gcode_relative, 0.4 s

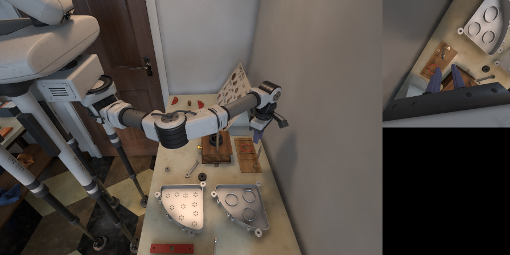R 863 -29 206, 1 -2 -100, -64 -77 1, 25. Base. Camera 622 -595 786, -5 74 -67, 100 2 -5

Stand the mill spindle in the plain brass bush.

G91 G1 X14.1 Y-8.5 Z-5.2 A1.0 B1.4 C-3.5 S25.0
